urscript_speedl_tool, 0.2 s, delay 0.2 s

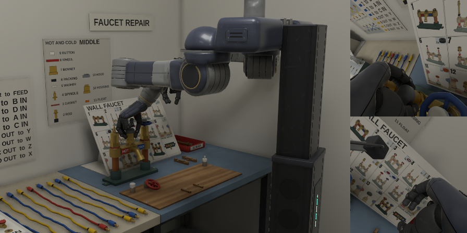R -13 287 1710, 0 100 0, -78 0 62, 28, tips 15 25 124, 23 68 125, 6 68 125, -10 40 66, -21 39 59. L -172 391 1544, 0 100 1, 99 0 13, 21, tips 15 -28 124, 24 -65 125, 6 -65 125, -10 -42 57, -22 -41 52. Base. Camera 1380, 0 20 98, 100 0 0

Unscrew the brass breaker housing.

speedl(in_tool([0.002, -0.001, -0.001, 0.00, 0.00, 0.00]), a=5) # right
rq_move(180) # right
set_thumb([0.000, 0.000, 0.000]) # right
set_index([0.000, 0.000, 0.000]) # right
set_middle([0.000, 0.000, 0.000]) # right
set_ring([0.000, 0.000, 0.000]) # right
set_little([0.000, 0.000, 0.000]) # right
speedl(in_tool([0.000, -0.001, -0.002, 0.01, 0.02, 0.01]), a=5) # left
rq_move(237) # left
set_thumb([0.000, 0.000, 0.000]) # left
set_index([0.000, 0.000, 0.000]) # left
set_middle([0.000, 0.000, 0.000]) # left
set_ring([0.000, 0.000, 0.000]) # left
set_little([0.000, 0.000, 0.000]) # left
set_base([0.000, 0.000, 0.00])
